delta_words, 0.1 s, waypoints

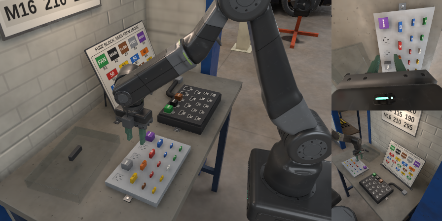R -104 578 658, 0 100 1, 90 0 -44, 40. Base. Camera 653, 0 58 82, 100 1 0

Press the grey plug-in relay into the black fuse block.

R left 12 down 5 near 25 tipaway 0 B500500500
